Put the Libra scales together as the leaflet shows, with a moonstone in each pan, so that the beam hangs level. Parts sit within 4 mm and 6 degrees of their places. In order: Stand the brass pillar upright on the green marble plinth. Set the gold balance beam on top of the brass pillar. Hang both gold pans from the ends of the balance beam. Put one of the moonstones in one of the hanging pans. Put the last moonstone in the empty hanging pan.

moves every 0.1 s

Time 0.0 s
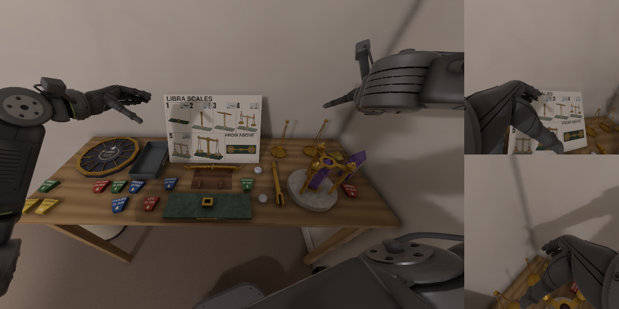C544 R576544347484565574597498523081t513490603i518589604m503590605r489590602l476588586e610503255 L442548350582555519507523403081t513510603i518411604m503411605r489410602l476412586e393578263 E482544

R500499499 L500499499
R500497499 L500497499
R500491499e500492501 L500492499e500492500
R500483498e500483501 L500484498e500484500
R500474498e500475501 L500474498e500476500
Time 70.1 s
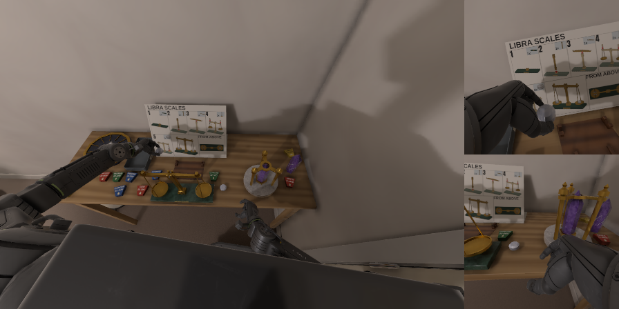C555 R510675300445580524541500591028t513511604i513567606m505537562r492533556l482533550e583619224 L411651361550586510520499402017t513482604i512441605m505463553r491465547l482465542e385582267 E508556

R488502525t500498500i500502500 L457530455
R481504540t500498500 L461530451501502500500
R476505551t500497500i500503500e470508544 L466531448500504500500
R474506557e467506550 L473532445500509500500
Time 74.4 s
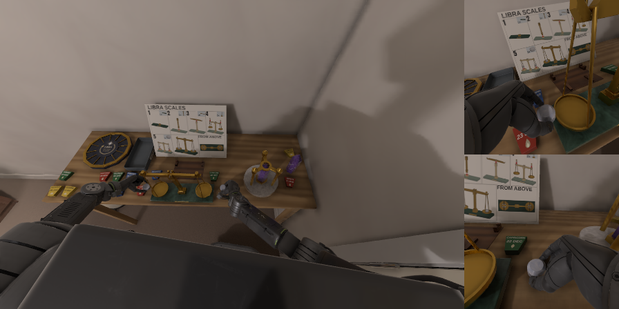C555 R492689330445580524540500592018t513518604i513559605m505537560r492534554l482533549e556623250 L398675326550586498497500400017t512482604i512441605m505463553r491464547l482465542e390596246 E508556

Rt501514497i501488497m500500497r500500498l501500498
Ri502487497r500500498 Lt502486497i502514496
Rm500500497r500500498l500500498
Rr500500498l500500498
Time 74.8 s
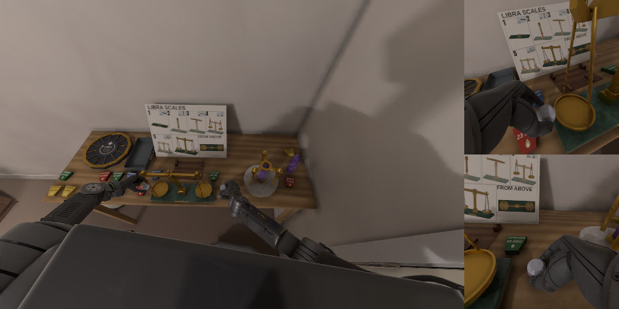C555 R492689330445580524540500592017t512518604i513559605m505537557r492534552l483533547e556623250 L398675326550586498497500400017t512482604i512441605m505463553r491464547l482465542e390595246 E508556

hold
Rm500500498r500500498l500500498
R501495500500499500500
R501489500500496500500
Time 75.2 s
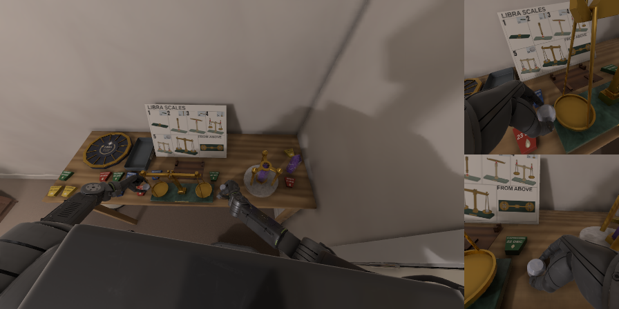C555 R493688330445580523539500592017t512518604i513559605m505537554r492534549l482533544e556623250 L398675326550586498497500400017t512482604i512441605m505463553r491464547l482465542e390596246 E508556

R501479500500492500500m500501498r500501498l500501499e522496509
R500470498500487500500e533493514
R497467493500483500500e537490517
R493470486500480501500e535489518
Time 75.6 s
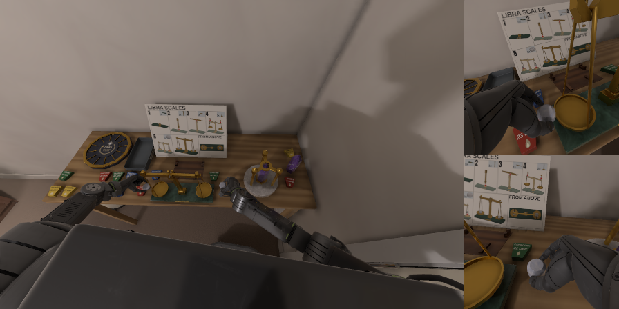C555 R492680329443580516526500597018t512518604i513559605m505538552r492535548l482534543e564621253 L398675326550586498497500400017t512482604i512441605m505463553r491464547l482465542e390596246 E508556

R489476481500479501500
R485483479500480501500
R483489483500484500500r499501499l500501499
R482495491500489500500
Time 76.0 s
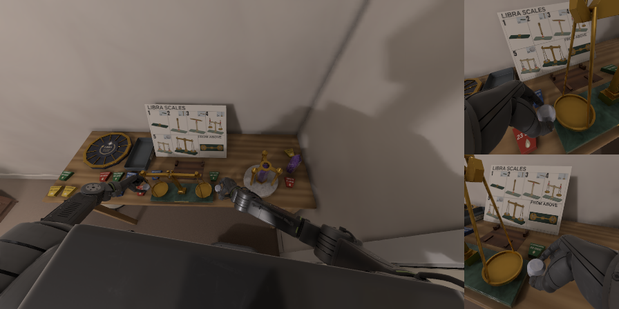C555 R487674323441580504506500600018t512518604i513559605m505538552r492535547l482534543e572618258 L398675326550586498497500400017t512482604i512441605m505463553r491464547l482465542e390596246 E508556

R485499498
hold
R496500500
hold
